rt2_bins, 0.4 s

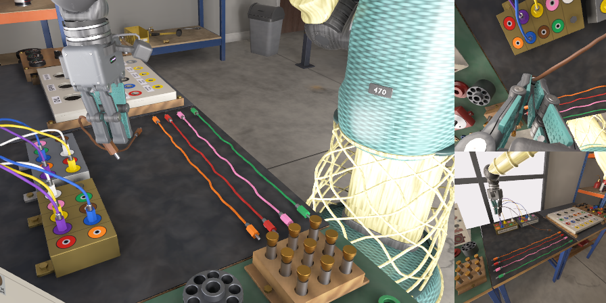R 861 -195 226, -4 8 -100, -86 -51 0, 8. Base. Camera 1183 324 531, -66 -56 -51, -65 76 0

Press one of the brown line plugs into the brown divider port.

0 137 106 128 93 107 171 254 128 128 128
